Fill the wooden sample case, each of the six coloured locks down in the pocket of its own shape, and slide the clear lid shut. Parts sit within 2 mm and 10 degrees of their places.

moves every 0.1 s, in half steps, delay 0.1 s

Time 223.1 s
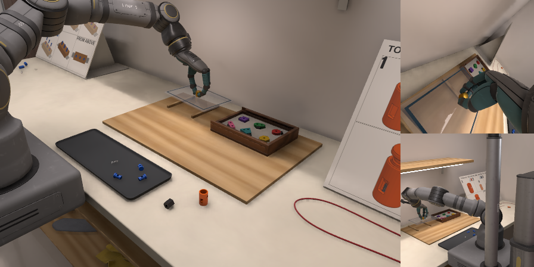C528 R500587472500600500578500438008t513530604i521549605m505551605e418528436

hold
hold
hold
hold
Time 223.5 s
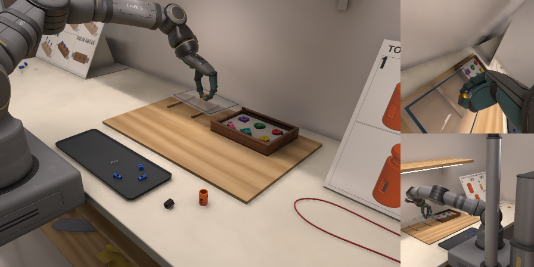C528 R503588468500600500577500437008t513530604i521549605m505551605e420527435

hold
R501498498
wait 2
R504502498508496491500
R506506494514490485500
R506508494515490483500
R504508493
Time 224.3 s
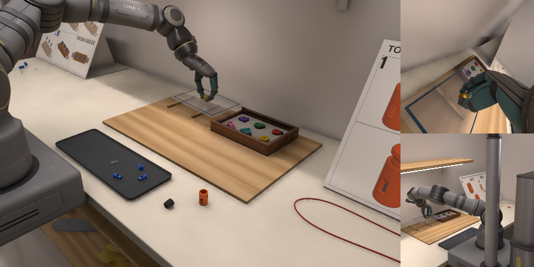C528 R504588468504600504579499439008t513530604i521549605m505551605e418526435

R503506492506498494500
R498504492
R495500492
R495500492
